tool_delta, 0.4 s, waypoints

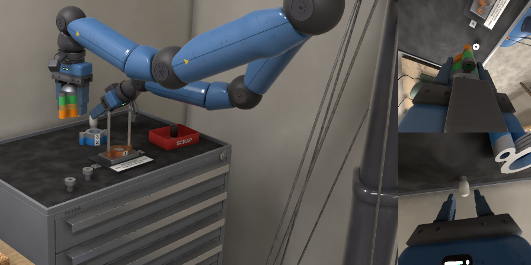R -278 641 1875, -65 64 41, -54 0 -84, 44. L -296 512 1523, 0 100 1, 88 0 -47, 55. Base. Camera 705, 2 35 94, 100 -6 0

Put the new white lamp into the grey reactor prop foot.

R503500534500500500500 L500500500500500500490 B500500500
